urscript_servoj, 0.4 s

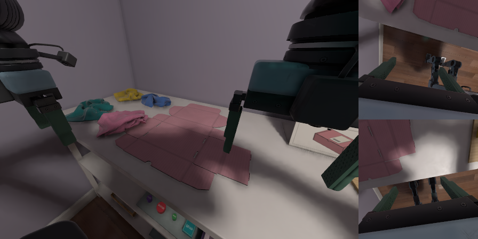R joints 159 14 -78 94 -59 106 -93, 432 -13 172, 0 0 -100, 0 -100 0, 110. L joints 66 125 6 125 136 -97 31, 318 384 154, 0 0 -100, 0 -100 0, 110. Torso joints 184. Base. Head 29 30. Camera 264 45 302, 76 42 -50, 49 -87 0
servoj([2.7780, 0.2437, -1.3545, 1.6393, -1.0379, 1.8424, -1.6155]) # right
rq_move(0) # right
servoj([1.1565, 2.1785, 0.0987, 2.1826, 2.3721, -1.6940, 0.5484]) # left
rq_move(0) # left
set_torso([0.184])
set_base([0.000, 0.000, 0.0000])
set_head([0.5100, 0.5178])

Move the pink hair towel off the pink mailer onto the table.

servoj([2.7778, 0.2460, -1.3540, 1.6416, -1.0375, 1.8422, -1.6152]) # right
servoj([1.1557, 2.1802, 0.1010, 2.1835, 2.3736, -1.6930, 0.5497]) # left
set_base([0.002, 0.017, -0.0181])
